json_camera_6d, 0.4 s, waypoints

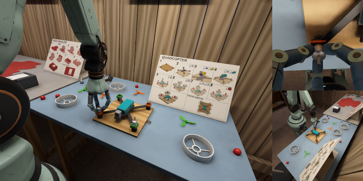R -171 79 579, -6 89 44, 54 41 -74, 16, tips 0 -14 146, 15 8 147, -14 8 146. Base. Camera 406, 7 -89 -45
{"arm": {"position": [-0.171, 0.079, 0.579], "rotation": [0.840, -0.193, 0.507, 0.538, 0.405, -0.739], "gripper": 0.016, "thumb": [0.000, -0.014, 0.146], "index": [0.015, 0.008, 0.147], "middle": [-0.014, 0.008, 0.146]}, "base": [0.000, 0.000, 0.000]}

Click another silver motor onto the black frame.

{"arm": {"position": [-0.171, 0.087, 0.583], "rotation": [0.840, -0.193, 0.507, 0.539, 0.405, -0.739], "gripper": 0.001, "thumb": [0.000, 0.001, 0.138], "index": [-0.006, -0.002, 0.133], "middle": [0.007, -0.002, 0.133]}, "base": [0.000, 0.000, 0.000]}
